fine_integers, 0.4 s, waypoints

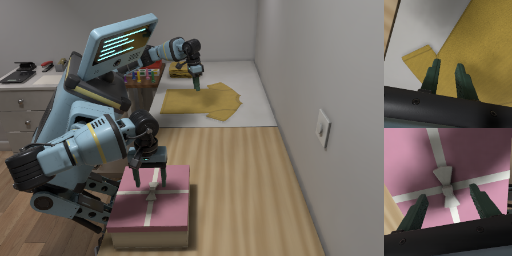R 240 -498 940, -1 0 -100, -96 29 1, 70. L 590 182 940, 7 -10 -99, -1 100 -10, 26. Base. Camera 179 -1295 1581, 21 84 -50, 96 -27 -4
24028,-49835,93996,18707,-25198,-72,7029,58976,18184,94032,-129,30707,-1530,2598,0,0,0

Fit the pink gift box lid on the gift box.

21776,-54159,96000,18699,-25194,-104,7029,58977,18154,94038,-127,30706,-1529,2598,-2,-5,-5
